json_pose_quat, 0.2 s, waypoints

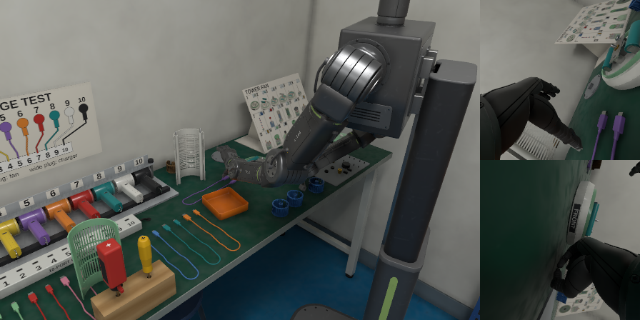R 374 -307 804, 8 -80 -59, 99 10 -1, 0, tips 14 29 91, 16 46 92, 6 36 59, -9 34 52, -18 33 47. L 565 -93 886, 65 -27 -71, -40 68 -62, 81, tips 13 10 103, 18 -89 104, 3 -90 105, -11 -90 102, -24 -88 86. Base. Camera -105 964 1582, 43 -76 -48, -86 -51 2
{"right": {"position": [0.374, -0.307, 0.804], "rotation": [0.332, 0.597, 0.664, -0.304], "gripper": 0.000, "thumb": [0.014, 0.029, 0.091], "index": [0.016, 0.046, 0.092], "middle": [0.006, 0.036, 0.059], "ring": [-0.009, 0.034, 0.052], "little": [-0.018, 0.033, 0.047]}, "left": {"position": [0.565, -0.093, 0.886], "rotation": [0.281, -0.311, 0.872, -0.254], "gripper": 0.081, "thumb": [0.013, 0.010, 0.103], "index": [0.018, -0.089, 0.104], "middle": [0.003, -0.090, 0.105], "ring": [-0.011, -0.090, 0.102], "little": [-0.024, -0.088, 0.086]}, "base": [0.000, 0.000, 0.000]}

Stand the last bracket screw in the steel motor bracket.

{"right": {"position": [0.374, -0.307, 0.806], "thumb": [0.015, 0.030, 0.090], "index": [0.015, 0.043, 0.091], "ring": [-0.009, 0.035, 0.052], "little": [-0.017, 0.033, 0.048]}}
